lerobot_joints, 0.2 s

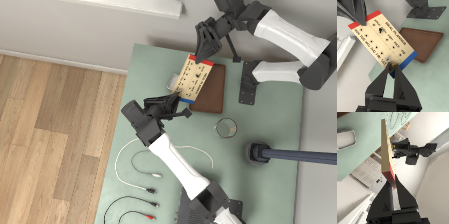R joints -31 -30 130 39 21 -3, 311 -267 219, 68 68 -27, -37 64 67, 12. L joints 39 44 60 48 38 69, 357 -143 159, -26 -79 -55, -40 61 -69, 18. Camera 349 60 954, 4 -17 -98, -98 -18 -1
{"right_j1.pos": -31.4, "right_j2.pos": -29.7, "right_j3.pos": 129.6, "right_j4.pos": 39.2, "right_j5.pos": 20.6, "right_j6.pos": -2.9, "right_grip.pos": 15, "left_j1.pos": 38.8, "left_j2.pos": 43.6, "left_j3.pos": 59.9, "left_j4.pos": 48.5, "left_j5.pos": 38.5, "left_j6.pos": 68.8, "left_grip.pos": 24}

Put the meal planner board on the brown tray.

{"right_j1.pos": -31.4, "right_j2.pos": -29.8, "right_j3.pos": 129.6, "right_j4.pos": 39.2, "right_j5.pos": 20.6, "right_j6.pos": -2.9, "right_grip.pos": 2, "left_j1.pos": 38.8, "left_j2.pos": 43.5, "left_j3.pos": 60.0, "left_j4.pos": 48.7, "left_j5.pos": 38.4, "left_j6.pos": 68.7, "left_grip.pos": 24}
